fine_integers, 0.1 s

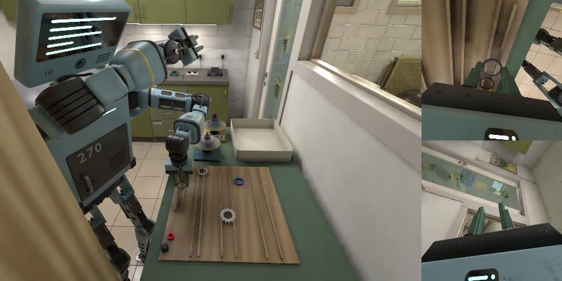R 322 356 579, 3 100 2, -54 0 84, 29. L 351 121 53, 0 0 -100, -92 -39 0, 42. Base. Camera 715 -392 688, -34 76 -55, 91 41 1
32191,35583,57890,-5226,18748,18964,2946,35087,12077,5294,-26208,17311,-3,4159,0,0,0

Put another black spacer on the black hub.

32177,35589,57874,-5223,18752,18964,2947,35020,14194,9694,-26205,17319,32,3342,-3,-2,1
